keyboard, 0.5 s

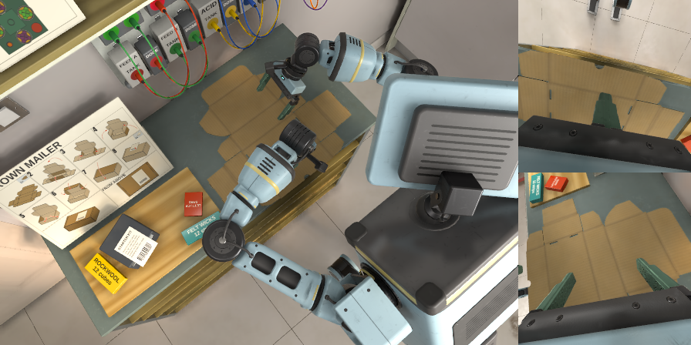R -9 1070 559, -48 81 -32, -54 1 84, 110. L 56 1091 362, 0 100 0, -79 0 -62, 0. Base. Camera 1165, -4 95 29, 100 4 0

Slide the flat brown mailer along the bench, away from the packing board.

R> a4 f18 x40 L> a9 f24 w4
